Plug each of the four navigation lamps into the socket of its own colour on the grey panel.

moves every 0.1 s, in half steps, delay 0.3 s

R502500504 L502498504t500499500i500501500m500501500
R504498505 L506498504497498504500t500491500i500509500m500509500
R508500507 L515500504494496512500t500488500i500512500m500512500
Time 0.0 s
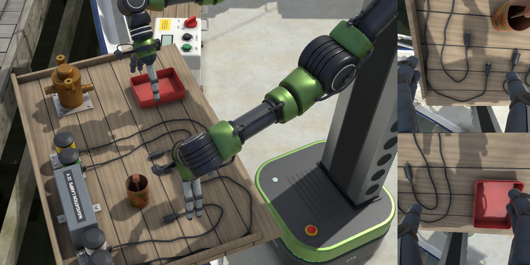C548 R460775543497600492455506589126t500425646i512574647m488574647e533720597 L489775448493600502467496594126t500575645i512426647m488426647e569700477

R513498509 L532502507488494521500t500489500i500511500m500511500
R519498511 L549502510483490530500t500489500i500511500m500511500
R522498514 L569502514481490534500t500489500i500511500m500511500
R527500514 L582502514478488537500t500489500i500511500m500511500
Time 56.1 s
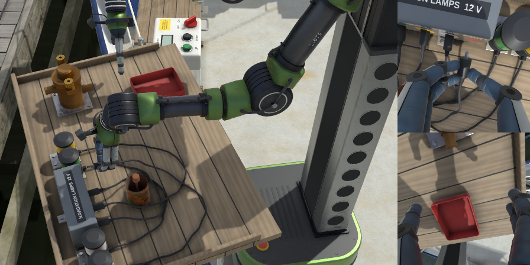C548 R438775573495600494483505598126t500425646i512574647m488574647e524729602 L434787477482597483455507589009t500513644i512486646m488488646e538728488

hold
hold
hold
hold
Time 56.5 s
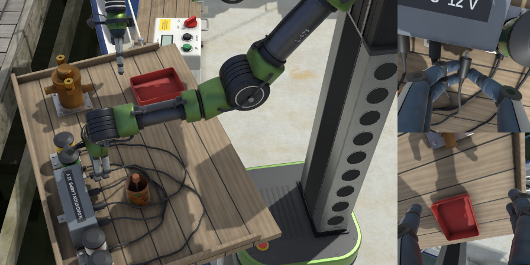C548 R438775573495600494483505598126t500425646i512574647m488574647e524729602 L431797477493599490456506590009t500513644i512486646m488488646e526720485

hold
L496498502
L491498500501498502500
L486498498
L485498496m500522489
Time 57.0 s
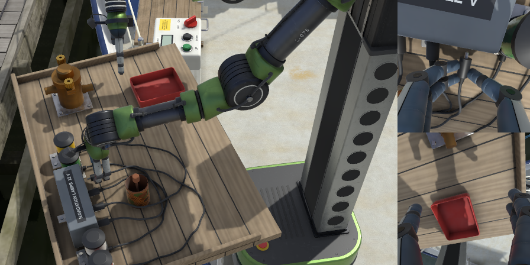C548 R438775573495600494483505598126t500425646i512574647m488574647e524729602 L430798477493599490456506590009t500513644i512486646m488488646e525720485

L483496497
L485494496498500501500
L482494495
L479492492
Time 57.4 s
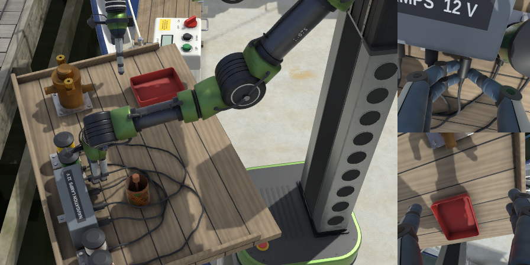C548 R438775573495600494483505598126t500425646i512574647m488574647e524729602 L428798477493599490455506589009t500513644i512486646m488488646e523718484

L476492491
L473490491
L473490491t500476488i500519492m500520491
L481492493
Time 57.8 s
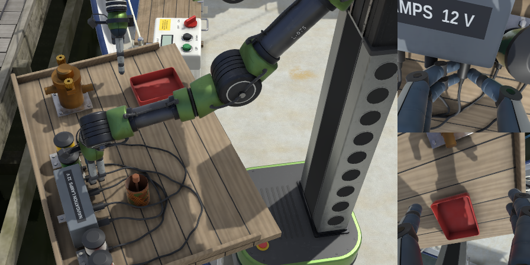C548 R438775574495600494483505598126t500425646i512574647m488574647e524729602 L427798476493599490455506589009t500513644i512486646m488488646e520716484

L489492496
L497494499
L503496501
L509498505
